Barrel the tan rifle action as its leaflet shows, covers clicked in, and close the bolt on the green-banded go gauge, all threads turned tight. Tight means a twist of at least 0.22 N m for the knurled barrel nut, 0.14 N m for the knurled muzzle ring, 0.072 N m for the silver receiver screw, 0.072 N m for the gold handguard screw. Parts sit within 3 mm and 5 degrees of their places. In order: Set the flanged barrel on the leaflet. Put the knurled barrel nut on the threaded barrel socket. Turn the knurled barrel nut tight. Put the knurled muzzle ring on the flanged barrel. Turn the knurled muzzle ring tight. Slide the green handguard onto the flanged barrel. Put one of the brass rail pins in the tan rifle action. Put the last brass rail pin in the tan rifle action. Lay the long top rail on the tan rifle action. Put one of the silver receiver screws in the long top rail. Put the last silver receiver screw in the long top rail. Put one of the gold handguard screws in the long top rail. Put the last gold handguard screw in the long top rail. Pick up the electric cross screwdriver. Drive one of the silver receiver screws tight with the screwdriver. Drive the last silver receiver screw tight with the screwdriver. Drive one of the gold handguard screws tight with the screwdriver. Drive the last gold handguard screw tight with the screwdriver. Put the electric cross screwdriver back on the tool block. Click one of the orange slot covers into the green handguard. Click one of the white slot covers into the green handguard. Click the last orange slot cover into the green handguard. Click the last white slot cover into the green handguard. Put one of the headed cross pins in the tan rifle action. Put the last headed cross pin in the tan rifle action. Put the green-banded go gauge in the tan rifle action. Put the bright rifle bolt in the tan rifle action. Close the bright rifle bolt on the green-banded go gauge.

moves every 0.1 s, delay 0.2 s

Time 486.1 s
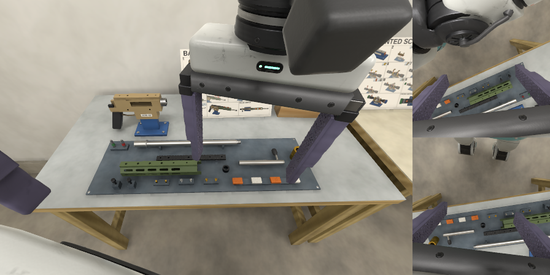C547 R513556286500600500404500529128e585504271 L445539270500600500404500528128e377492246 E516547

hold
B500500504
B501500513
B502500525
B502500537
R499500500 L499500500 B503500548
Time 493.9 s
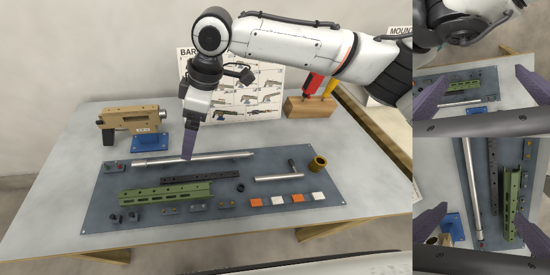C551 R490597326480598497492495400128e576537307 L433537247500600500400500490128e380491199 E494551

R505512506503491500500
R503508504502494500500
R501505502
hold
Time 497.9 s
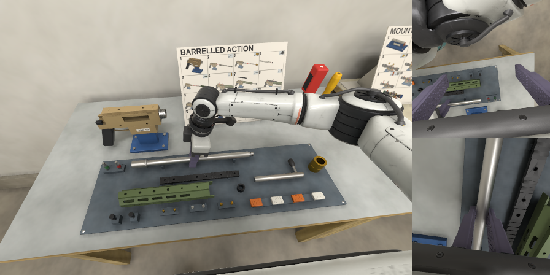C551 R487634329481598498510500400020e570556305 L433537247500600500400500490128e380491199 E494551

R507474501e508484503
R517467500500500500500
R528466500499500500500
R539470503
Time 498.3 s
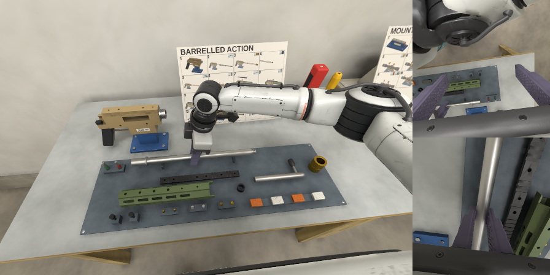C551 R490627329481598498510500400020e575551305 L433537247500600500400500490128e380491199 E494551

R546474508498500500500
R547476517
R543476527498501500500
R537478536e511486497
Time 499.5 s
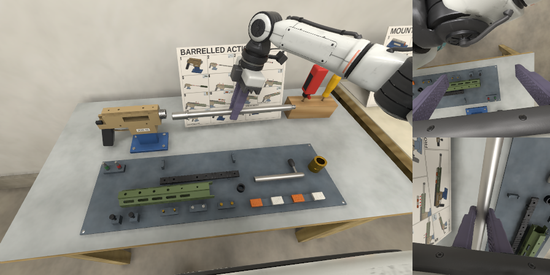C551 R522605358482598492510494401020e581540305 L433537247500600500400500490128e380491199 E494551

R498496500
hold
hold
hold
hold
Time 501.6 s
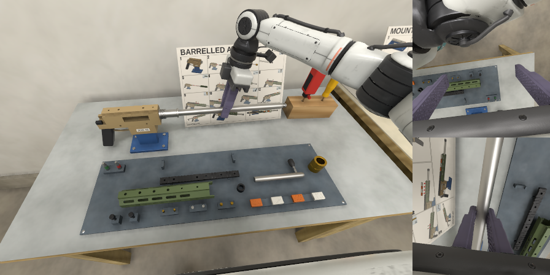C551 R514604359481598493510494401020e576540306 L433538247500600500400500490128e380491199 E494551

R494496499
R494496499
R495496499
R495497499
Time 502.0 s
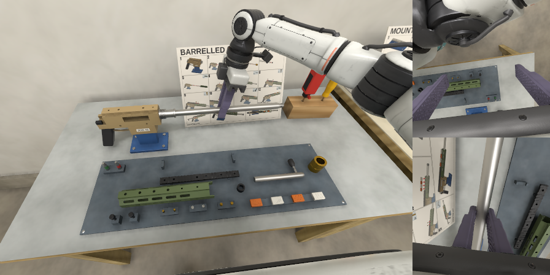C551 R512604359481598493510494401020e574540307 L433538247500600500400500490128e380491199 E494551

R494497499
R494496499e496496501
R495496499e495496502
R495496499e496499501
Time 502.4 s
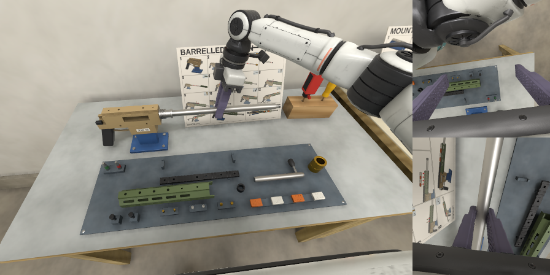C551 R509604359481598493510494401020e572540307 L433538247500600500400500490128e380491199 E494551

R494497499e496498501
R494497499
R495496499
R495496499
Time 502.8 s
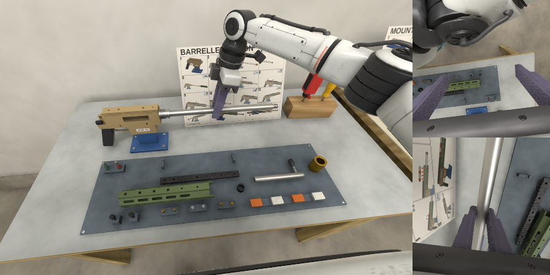C551 R507604358481598493510494401020e570539307 L433537247500600500400500490128e380491199 E494551

R495496499
R494497499
R494497499
hold
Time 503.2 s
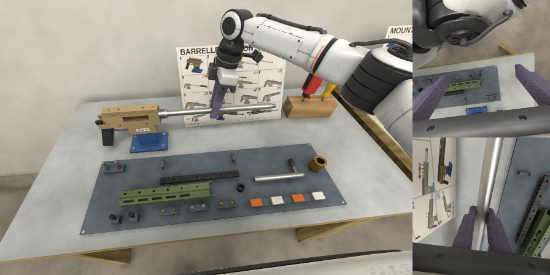C551 R505604358481598493510494401020e568539308 L433537247500600500400500490128e379491199 E494551

hold
R499497500500500500500
hold
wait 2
R500497500
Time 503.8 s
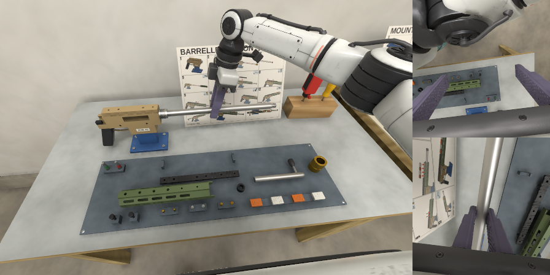C551 R506604359482598492510494401020e568539308 L433537247500600500400500490128e380491199 E494551

hold
hold
R500496500500500500500
hold
R500499499500500500536
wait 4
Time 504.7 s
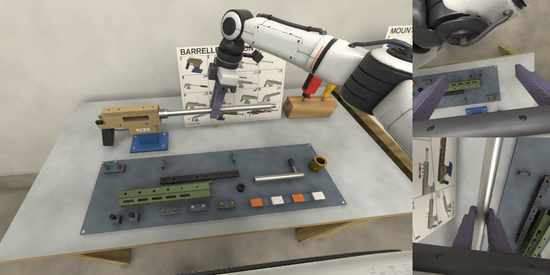C551 R505604359481598493510495401035e569539308 L433537247500600500400500490128e380491199 E494551

R501502500
R500499499
R498493498500501500500
R502485498499503500500
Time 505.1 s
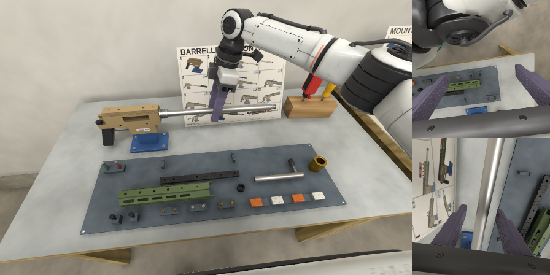C551 R506604359481598492510494401056e568539308 L433537247500600500400500490128e380491199 E494551

R511479497497506499500
R522476495493513499500
R533477490488522498500
R542482485484530498500
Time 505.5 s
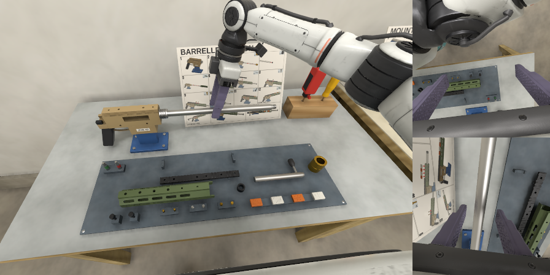C551 R509596357482598491503491400056e572536307 L433537247500600500400500490128e380491199 E494551

R547489480480537497500e536498491
R551496478477541496500e539502488
R551499478476543496500e541505484
R551501478476544497500
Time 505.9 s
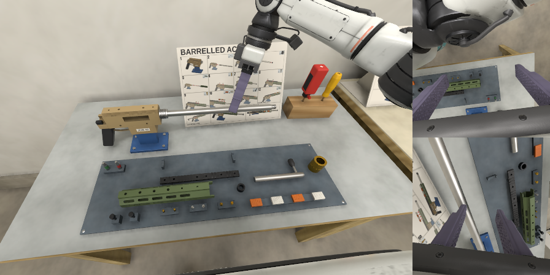C551 R525590351477595478462471412056e583535305 L433538247500600500400500490128e379491199 E494551

R550503479476544497500
R550507479476544496500
R549510480476543496500
R549513482476543496500e537506466
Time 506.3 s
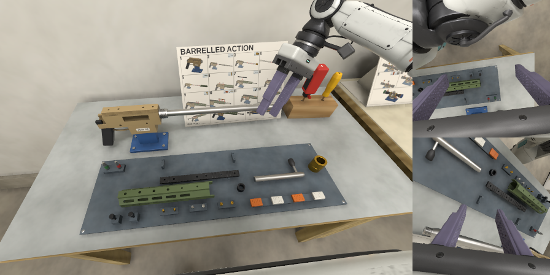C551 R547590342462586466418452469056e602538296 L433537247500600500400500490128e380491199 E494551

R550516483476544497500e535504464
R550520483476544497500e532503462
R550523484477543496500
R547525485478541496500
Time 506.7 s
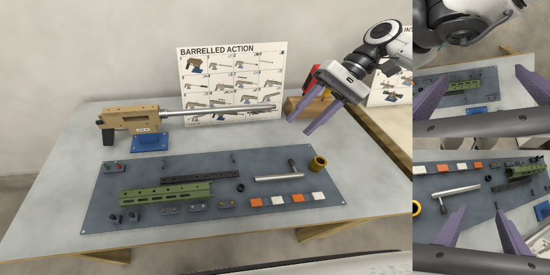C551 R572597333441575470424461552056e623542276 L433537247500600500400500490128e380491199 E494551

R542528486479538497500
R534529489483532497500
R524528492487524497500
R513523494492516498500
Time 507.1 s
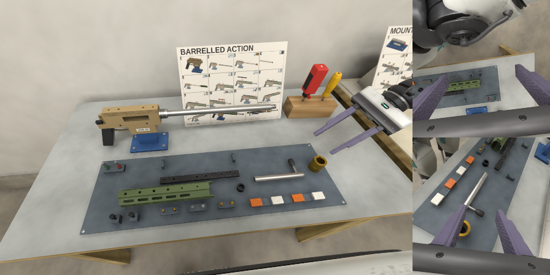C551 R590607327431571484464486592056e630543264 L433537247500600500400500490128e380491199 E494551

R504517497496508499500
R500510498
hold
hold
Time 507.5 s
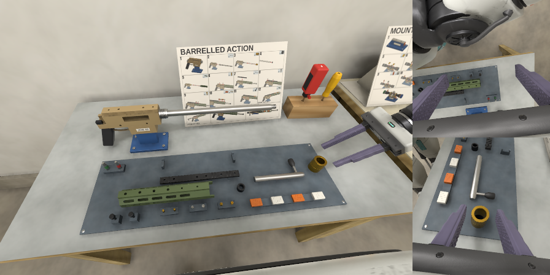C551 R597617324430571493490500599056e632544259 L433537247500600500400500490128e380491199 E494551

hold
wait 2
R500500501
hold
R500500501
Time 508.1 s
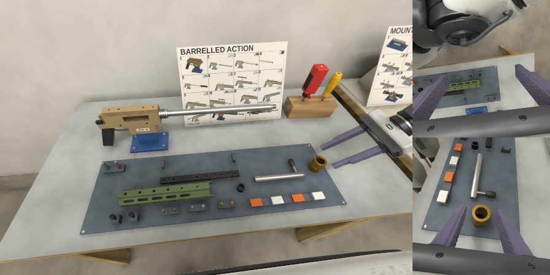C551 R596618324430571493490500599056e632544259 L433537247500600500400500490128e380491199 E494551

hold
hold
R499503500
R498506500
R496510499500501500500
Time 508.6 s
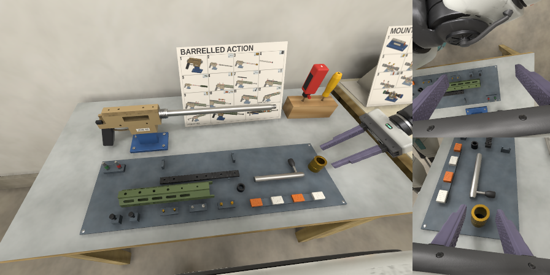C551 R596619324430571493490500599056e632544260 L433537247500600500400500490128e380491199 E494551

R494513499
R492516499
R492518500
R493517499
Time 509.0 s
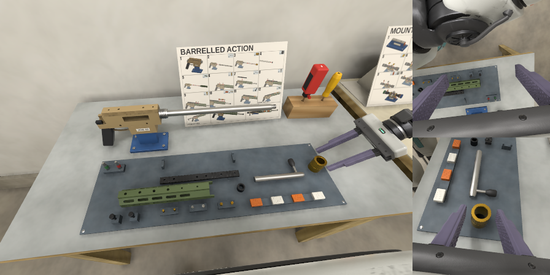C551 R594623324430571493491500600056e631545260 L433537247500600500400500490128e380491199 E494551

R495514499
R496509500
R498505500
R499503500
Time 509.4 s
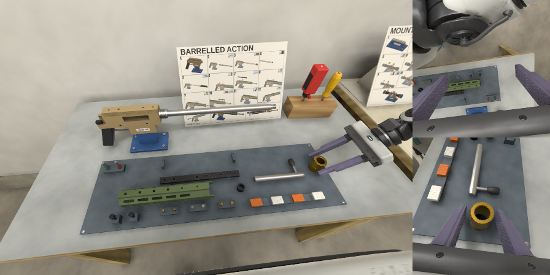C551 R591630323430571493490500600056e630548261 L433537247500600500400500490128e380491199 E494551

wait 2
R500500500500500500460
R500500500500500500460
R500500500500500500460
hold
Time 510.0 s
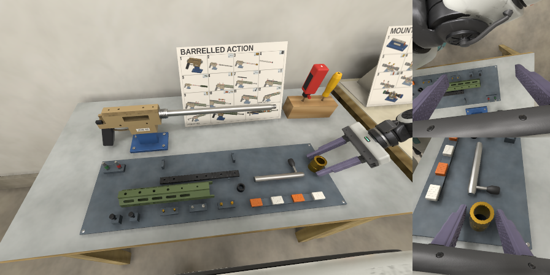C551 R591631324430571493490500600056e630548262 L433537247500600500400500490128e380491199 E494551

R500500500500500500461
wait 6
R500495500
R500490500
R500482501503497500500
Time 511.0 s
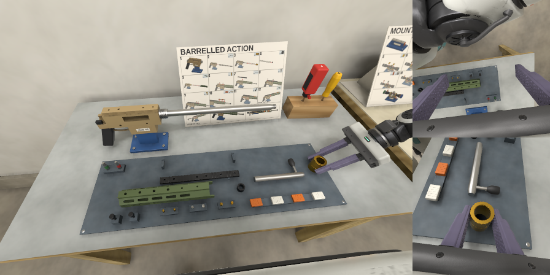C551 R591631324430571493490500600040e630549262 L433537247500600500400500490128e380491199 E494551

R499475502507493500500
R497472505513487499500
R495474508519481498500
R494479510525475498500
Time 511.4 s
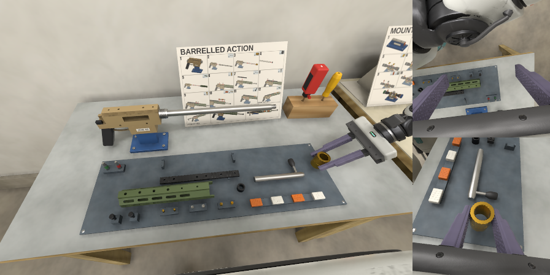C551 R591622324431572494483492598040e632545259 L433537247500600500400500490128e380491199 E494551

R493484512530470498500e501492499
R492489513532468498500
R492492514533467497500
R492494513534467497500
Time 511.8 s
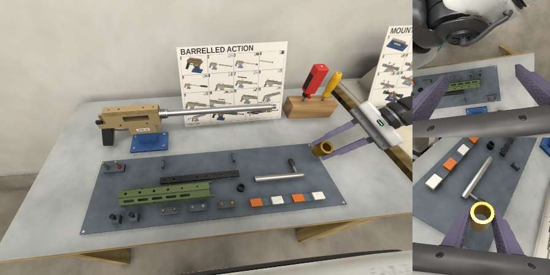C551 R588614329436577497446458573040e632542259 L433537247500600500400500490128e380491199 E494551

R491493514534467497500
R491493514533467497500
R491493514533467497500
R491493514534467498500
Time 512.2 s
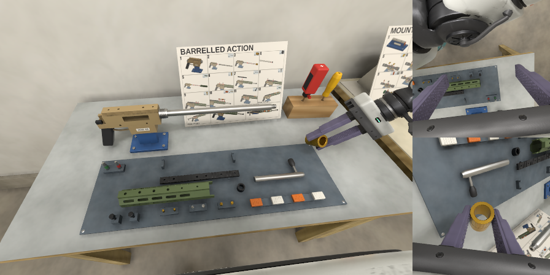C551 R584611335439579505421439510040e632542258 L433537247500600500400500490128e380491199 E494551

R491493514534467498500
R491493513534467497500
R490492514534467497500
R490492514534467497500
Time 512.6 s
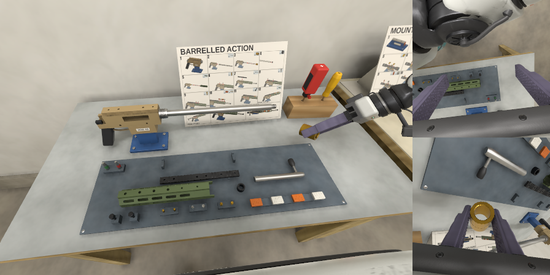C551 R581609341438577513429451449040e632543258 L433537247500600500400500490128e380491199 E494551

R490492515534467497500e497501506
R489492517533468497500
R487492521531471497500
R486494525525476498500
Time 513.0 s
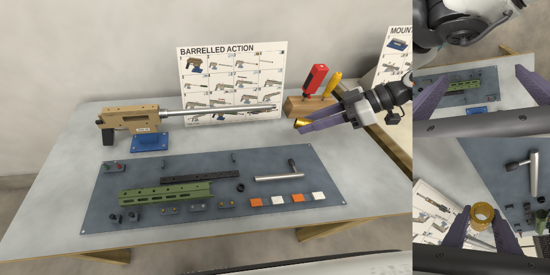C551 R576606347433572519466493406040e631544260 L433537247500600500400500490128e380491199 E494551

R486496528519481498500
R487497527513488498500
R489498524507494499500
R493498518503498500500
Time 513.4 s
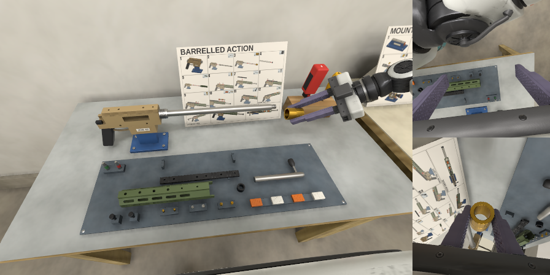C551 R569603359427566519506533406040e623550273 L433537247500600500400500490128e380491199 E494551

R496499511
R499500505
hold
R500499500
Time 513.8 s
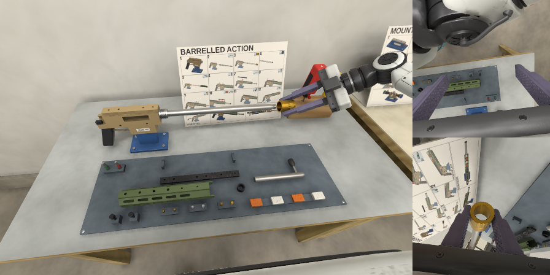C551 R567603366427566519509537408040e619551278 L433537247500600500400500490128e380491199 E494551

hold
hold
R497499500
R494499499
R488499498
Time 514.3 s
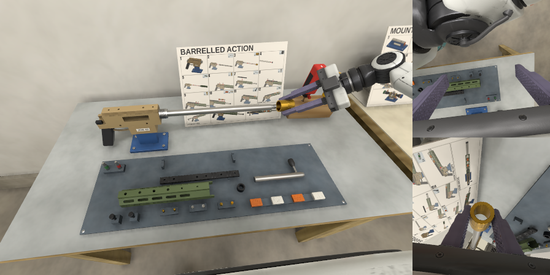C551 R567603366427566519509537408040e619551278 L433537247500600500400500490128e380491199 E494551

R484499498
R478499498
R472499497e499498502
R465499496501500500500
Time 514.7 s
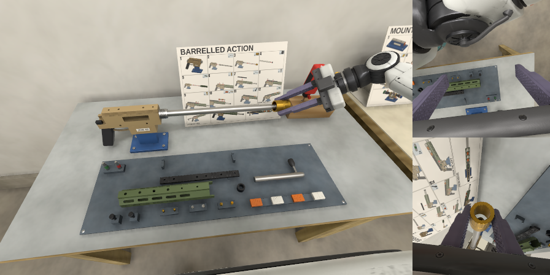C551 R561603366427566520509537408040e619551278 L433537247500600500400500490128e380491199 E494551

R459499495
R453499494
R449499494
R447499495e486499516
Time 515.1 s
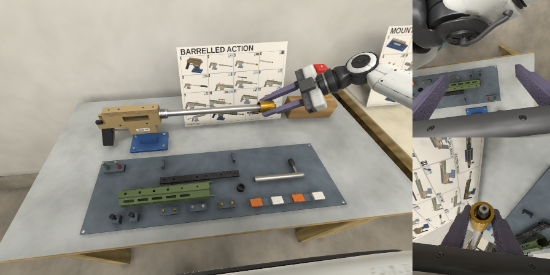C551 R547603364427566520509538408040e618551279 L433537247500600500400500490128e380491199 E494551

R447499495
R447499494
R447499494501500500500
R447498495503500500500e479499517
